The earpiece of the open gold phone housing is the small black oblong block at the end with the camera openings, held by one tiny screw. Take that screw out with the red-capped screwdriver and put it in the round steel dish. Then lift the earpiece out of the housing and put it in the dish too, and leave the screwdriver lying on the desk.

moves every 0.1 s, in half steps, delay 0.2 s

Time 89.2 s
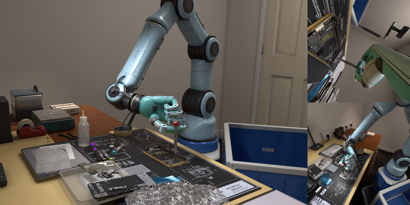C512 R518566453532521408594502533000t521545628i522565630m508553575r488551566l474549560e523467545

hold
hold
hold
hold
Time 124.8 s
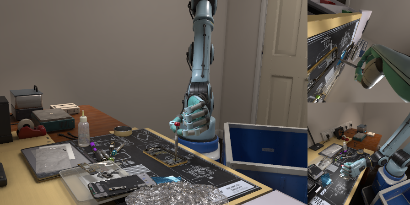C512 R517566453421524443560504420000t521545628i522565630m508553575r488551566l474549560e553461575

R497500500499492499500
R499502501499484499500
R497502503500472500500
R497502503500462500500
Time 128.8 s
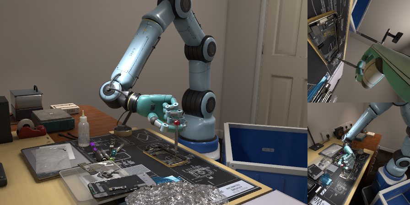C512 R518565452541525412590502543000t520545628i522565630m508553575r488551566l474549560e519467540

R510498502500584500500
R508498503500588500500t502507496
R508500503500586500500
R507500504500580500500
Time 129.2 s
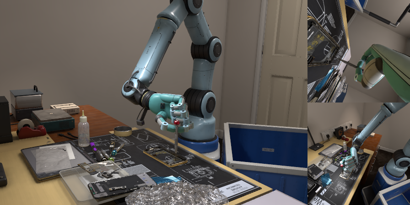C512 R518565451500525403600502500000t520545628i522565630m508553575r488551566l474549560e532462553

R507502504500568500500
R506500503500560500500
R506500500500554500500
R506498500500552500500
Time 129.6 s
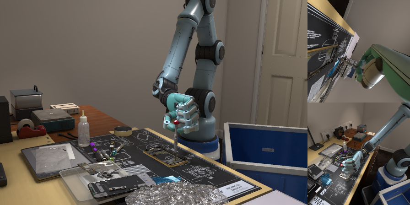C512 R517565452457524413590502456000t520545627i522565630m508553575r488551566l474549560e548460568

R506500500500550500500
R507500499500548500500
R506502497501548499500
R507502496501546499500
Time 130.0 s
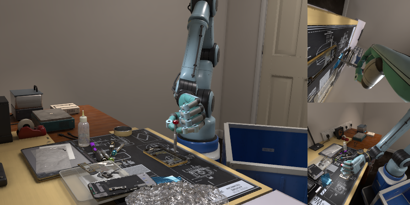C512 R516565452432524431572501430000t520545627i522565630m508553575r488551566l474549560e554461577

R507500496501548501500e493484452
R506498495501552501500e499476422
R504502496501558501500
R503500494501562501500
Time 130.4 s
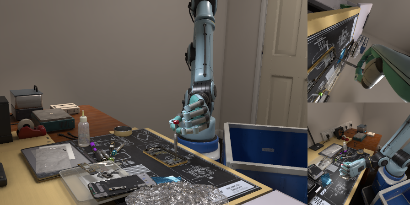C512 R516565453416525452549501413000t520545627i522565630m508553575r488551566l474549560e553462575

R503500492501572501500
R503500492501582501500
R503502492501584501500
R504504493503580500500
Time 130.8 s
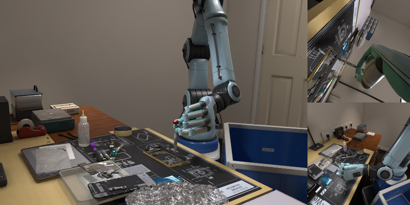C512 R515565453404526488513502401000t520545627i522565630m508553575r488551566l474549560e555459559

R504504493501568501500
R503506494501554501500
R502504496501536501500
hold
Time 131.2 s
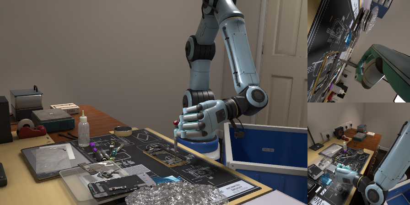C512 R516566454409526531468502405000t520545627i522565630m508553575r488551566l474549560e561463537

hold
hold
hold
R501500501
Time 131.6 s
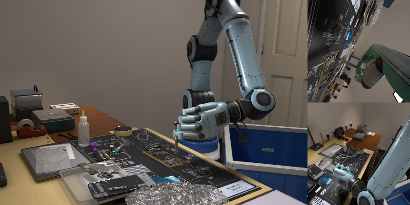C512 R516566454413525542458503409000t520545627i522565630m508553575r488551566l474549560e563465530

Rt503507497
hold
hold
hold
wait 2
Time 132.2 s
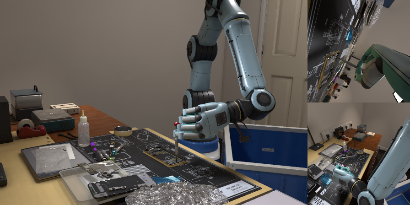C512 R516566455413525542458503409000t522545628i522565630m508553575r488551566l474549560e563465530

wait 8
R501498501
R501498504
R503498506
hold
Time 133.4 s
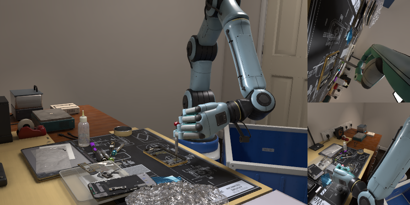C512 R516566455413525542458503409000t522545628i522565630m508553575r488551566l474549560e563465530

hold
R501500501
hold
hold
hold
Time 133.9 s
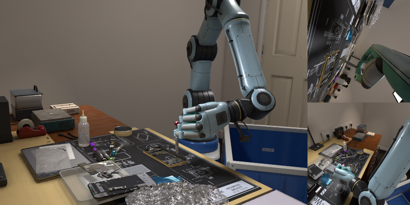C512 R516566455413525542458503409000t522545628i522565630m508553575r488551566l474549560e563465530

R500498497503500503500
R500498494506500503500
R497500494506500503500
R497500494506500503500
R497500497504500502500
hold
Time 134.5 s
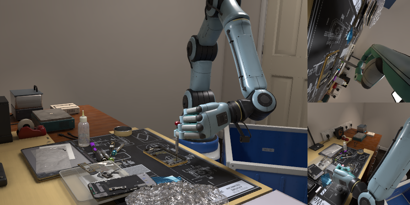C512 R516566455412523542458504409000t522545628i522565630m508553575r488551566l474549560e563466529

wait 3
R500502500
R500504500
hold
R499502501
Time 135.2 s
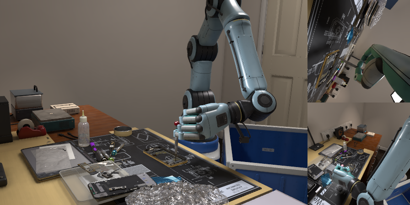C512 R516566454412522542458506410000t522545628i522565630m508553575r488551566l474549560e563466529

hold
hold
R500502500
hold
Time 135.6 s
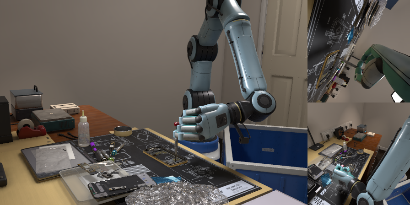C512 R516566454412522542458506410000t522545628i522565629m508553575r488551566l474549560e563466528

hold
Rt500508496i501494497
hold
hold
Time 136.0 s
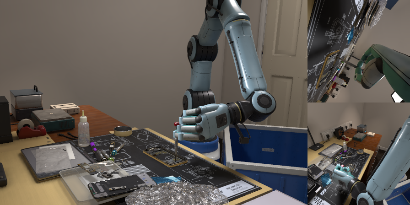C512 R516566454412522542458506410000t522545628i522565629m508553575r488551566l474549560e563466528

hold
hold
hold
R500500500500494500500
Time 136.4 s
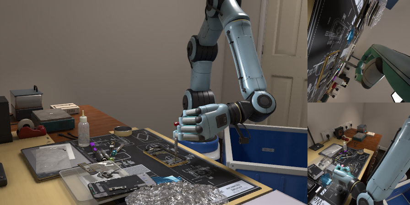C512 R516566454412522542458506410000t521545628i522565629m508553575r488551566l474549560e563466528

R500500503500484500500
R501500504500472500500
R503500506500462500500
R503500506500454500500
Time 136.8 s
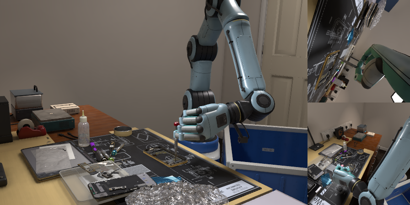C512 R516566454410522538463506407000t521545628i522565629m508553575r488551566l474549560e563466530

R503500506500452500500
R500500506499452499500
R500498506499452499500
R498498507499452499500
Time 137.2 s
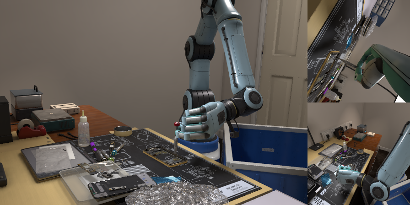C512 R516566454403522513488506401000t521545628i522565630m508553575r488551566l474549560e561462540

R500500506500452500500
R500500506500452500500
R500500506500452500500
R498498507499452499500
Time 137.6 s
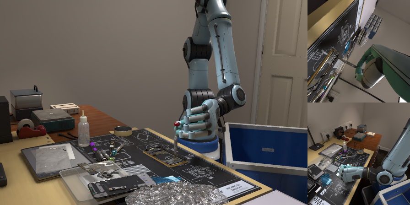C512 R516566453404522484517505402000t521545628i522565630m508553575r488551566l474549560e556460553

R497498506499452499500e486506579
R496500504501452499500
R496500504501454499500
R496500504501468499500
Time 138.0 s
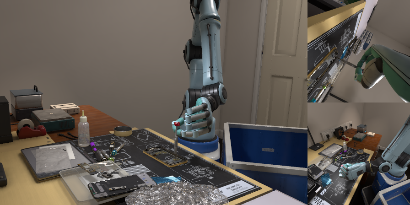C512 R516566453412522458544505411000t521545628i522565630m508553575r488551566l474549560e553459566

hold
R500500500500494500500
hold
hold
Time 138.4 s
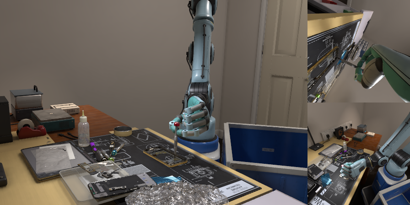C512 R516566453421522443559506420000t521545628i522565630m508553575r488551566l474549560e553461574

hold
R493490501497506491500
R487482501496512484500
R481474504494516479500
R483476505494518479500
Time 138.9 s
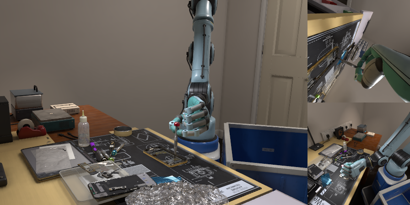C512 R516566453421523443559505420000t521545628i522565630m508553575r488551566l474549560e553460574

R474484508492522474500
R464492509493526469500
R456500511491528464500
R456502514491530464500
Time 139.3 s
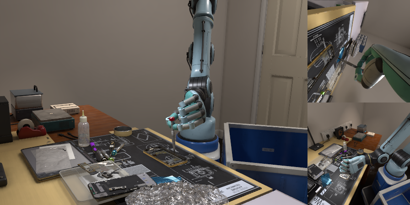C512 R513563454419532450550494414000t521545628i522565630m508553575r488551566l474549560e554459578

R457506515491530464500
R458506517490530466500
R458508517490530466500
R460510518490530466500
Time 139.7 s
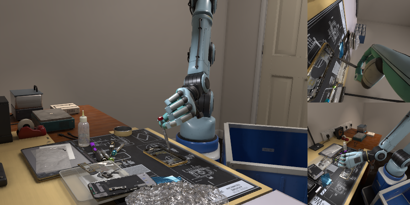C512 R505564457420547462532480407000t521545628i522565630m508553575r488551566l474549560e554459579

R460512518491528464500
R463512518491528464500
R464512520491528464500
R467514520491530464500
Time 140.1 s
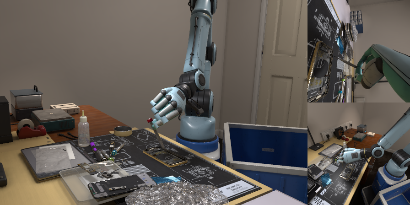C512 R498566461427562473510470405000t521545628i522565630m508553575r488551566l474549560e554458579

R468516521491530464500
R471518522491530464500
R472518523490530466500
R475520523490530466500
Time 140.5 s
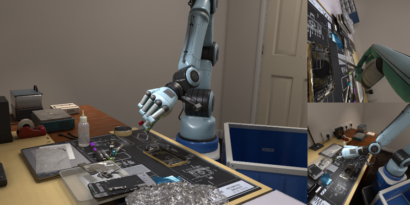C512 R492569464438576481486465407000t521545628i522565630m508553575r488551566l474549560e554458578

R477520522490528466500
R478522520491528464500
R478520520491528464500
R482522522491530464500
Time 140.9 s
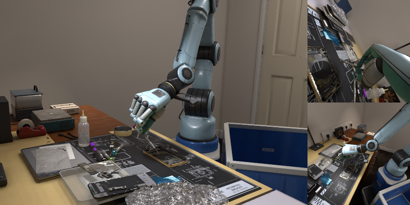C512 R489574469453587485462465414000t521545628i522565630m508553575r488551566l474549560e554457578

R485520522493530466500
R487522521493528466500
R488522519491528464500
R489522518491528464500
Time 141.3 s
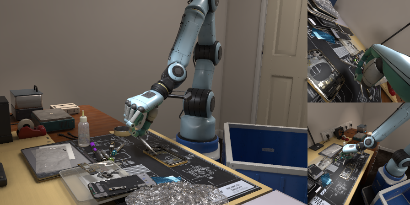C512 R486578473471595487441472424000t521545628i522565630m508553575r488551566l474549560e554456576

R492522518491530464500
R494522517491528464500
R497522517491528464500
R498522515491526467500
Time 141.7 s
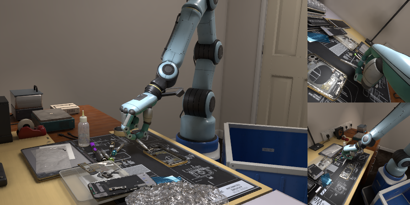C512 R485582476490598485424483437000t521545628i522565630m508553575r488551566l474549560e552455573

R500524511495520477500
R501528507
R501530501
R500528500
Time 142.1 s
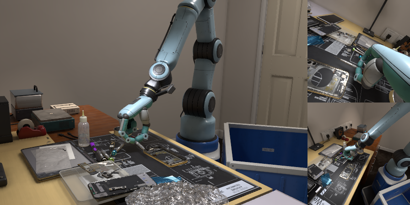C512 R485586478507598480413496451000t521545628i522565630m508553575r488551566l474549560e549453570

R500520500
R500510500
hold
hold
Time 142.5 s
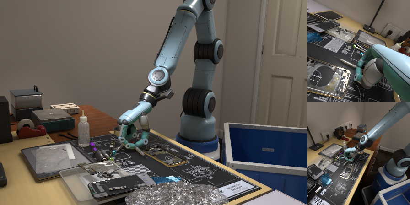C512 R486591478508598480412497452000t521545628i522565630m508553575r488551566l474549560e548456568

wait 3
R500504500
hold
R500506500
R500504500
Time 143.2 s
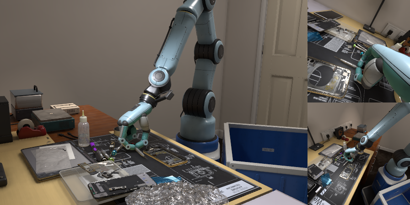C512 R486591478508598480412497452000t521545628i522565630m508553575r488551566l474549560e548457568

R500506500
R500506500
R500500500
R501498501
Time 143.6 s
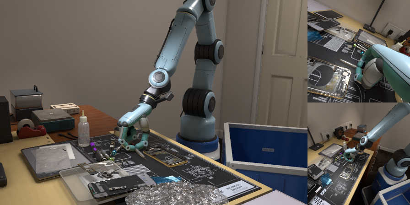C512 R485592478507598480412497452000t521545628i522565630m508553575r488551566l474549560e548457568

hold
hold
hold
hold
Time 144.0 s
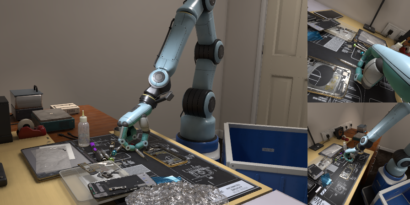C512 R486592478508598480412497452000t521545628i522565630m508553575r488551566l474549560e548457568

R500500500t501505497i501496498
Rt500501500i500499500
Rt500499500i500501500
hold
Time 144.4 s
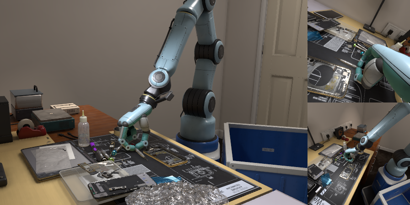C512 R486592478508598480412497452000t521545628i522565630m508553575r488551566l474549560e548457568

Rt500499500i500501500
Rt500498500i500502500
Rt500496500i499504500
Rt500495500i499506500m500499505r500500503l500498504
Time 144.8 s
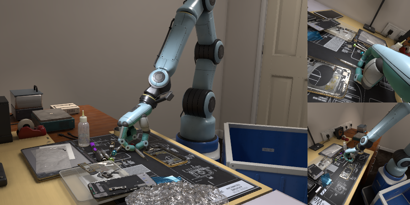C512 R486592478508598480412497452000t521544628i522566630m508553575r488551566l474549560e548457568

Rm500499507r500498504
Rm500500507r500498508l501498507
Rm499500507l501499504
Rm499500503r500500504
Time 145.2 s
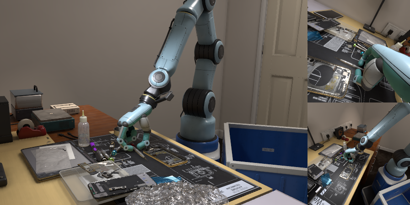C512 R486592478508598480412497452005t521539628i521572630m508552581r488549570l474547564e548457568

Rm500500503r500500502l501500502
Rm500500503r500500502
Rr500500502l500500502
Rm500500502r500499502l500500502
hold
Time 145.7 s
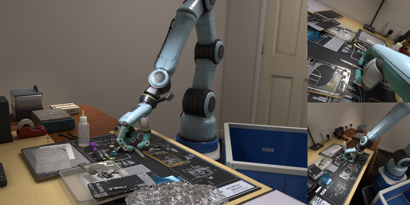C512 R486592478508598480412497452006t521539628i521573630m508552586r488549576l475546569e548457568

hold
R494498503508498506500
R488498505517498512500
R488500505518498511500
hold
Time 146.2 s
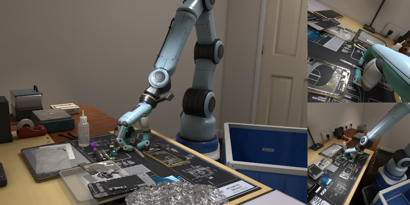C512 R485592479506598483413497452005t521539628i521573630m508552588r488548578l475546571e548457567

hold
hold
hold
R500500500
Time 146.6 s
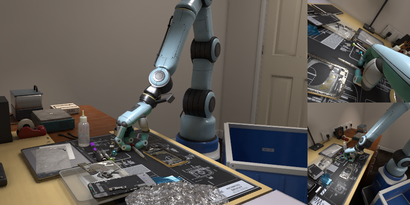C512 R484592480502599489413497451005t521539628i521573630m508552588r488548578l475546571e545453563

R500502500
R500506500
R500508500
R501510501
R501508501
R500500500
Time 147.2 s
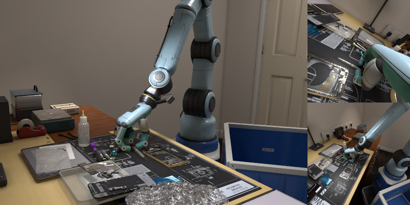C512 R484593480502599489413497451005t521539628i521573630m508552588r488548578l475546571e545453562

hold
Rt500500501
hold
hold
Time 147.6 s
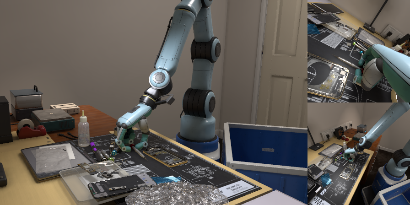C512 R484593480502599489413497451005t521539628i521573630m508552588r488548578l475546571e545454562

hold
Ri500499500
Rt500504500i501495500
R500502500
Rt500504500i501495500
Rt500503500i500495500
R500502500i500495500
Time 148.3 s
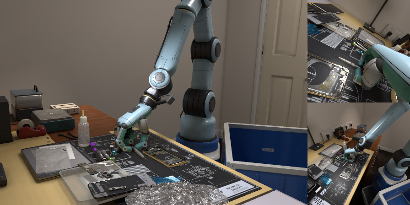C512 R484593480502599489413497451001t521542628i522569630m508552588r488548578l475546571e545454562

Rt500499500i500499499
R501504501t500501499i500498498m500500498r500500498l500500499
Rt501503498i501496497m500500496r500500496l501500497
hold
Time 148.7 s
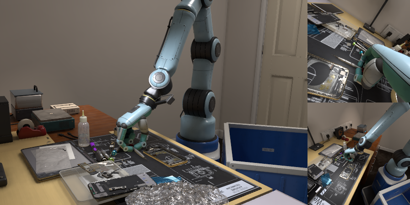C512 R484593480502599489413497451000t521543628i522566630m508552588r488548578l475546571e545454562

Rt500504499m500500496r500500496l501501497
R500502500m500500496r500500497l501501497
Rm500500496r500500497l501501497
Rt500503499m500500496r500501497l500501497
